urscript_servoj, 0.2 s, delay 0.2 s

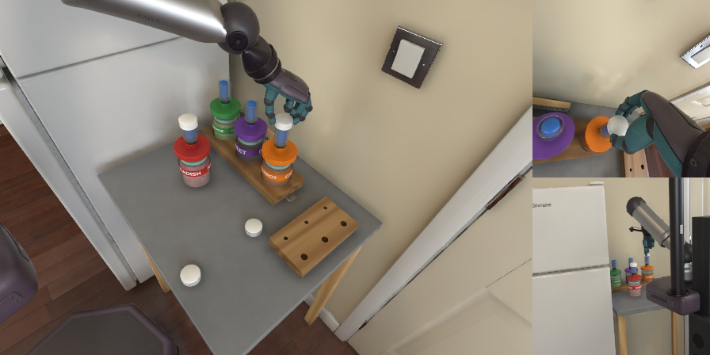R joints -16 50 -57 80 50 35 -8, 660 -214 226, 2 2 -100, 77 -64 0, 34, tips 15 21 124, 24 69 126, 6 71 125, -10 42 56, -22 41 51. Torso joints 703. Camera 171 -468 630, 58 34 -74, 57 -82 7
servoj([-0.2808, 0.8779, -0.9940, 1.4046, 0.8684, 0.6160, -0.1404])
rq_move(164)
set_thumb([0.015, 0.021, 0.124])
set_index([0.024, 0.069, 0.126])
set_middle([0.006, 0.071, 0.125])
set_ring([-0.010, 0.042, 0.056])
set_little([-0.022, 0.041, 0.051])
set_torso([0.703])

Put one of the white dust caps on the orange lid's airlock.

servoj([-0.2718, 0.8880, -0.9700, 1.4170, 0.8827, 0.5868, -0.1536])
rq_move(202)
set_thumb([0.016, 0.036, 0.121])
set_index([0.023, 0.063, 0.124])
set_middle([0.006, 0.065, 0.124])
set_ring([-0.011, 0.043, 0.056])
set_little([-0.021, 0.041, 0.052])
